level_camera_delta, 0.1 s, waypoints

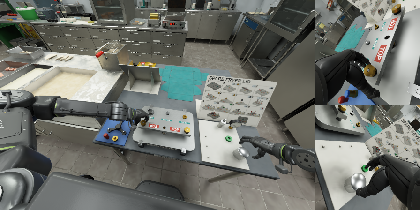R 448 537 173, 0 100 0, -33 0 94, 61, tips 12 3 104, 20 76 105, 5 76 105, -8 34 55, -18 33 50. L -86 525 317, -1 100 -2, -69 -2 -72, 59, tips 9 9 102, 20 -63 105, 5 -63 105, -8 -34 55, -18 -33 50. Base. Camera 1438, 0 76 65, 100 0 0

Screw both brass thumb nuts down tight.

R501500499500499499499t500500500i500500500m500500500r500500500l500500500 L502498500503433499478t503477502i500500500m500500500r500500500l500500499
